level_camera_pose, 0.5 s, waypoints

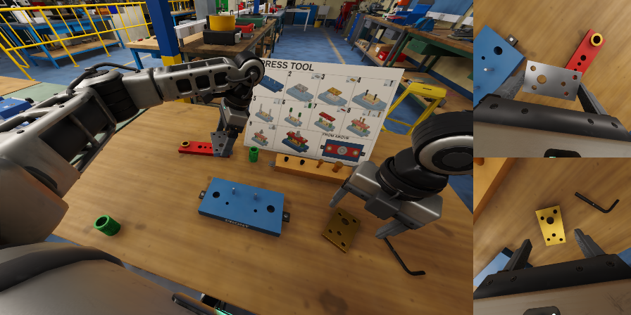R 261 335 147, 0 100 0, 71 0 -71, 85. L -45 312 374, -34 94 -7, -21 0 98, 100. Base. Head 19 46. Camera 409, 0 72 70, 100 0 0
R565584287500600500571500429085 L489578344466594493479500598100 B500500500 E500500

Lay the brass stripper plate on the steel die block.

L501577310484594469411500545089
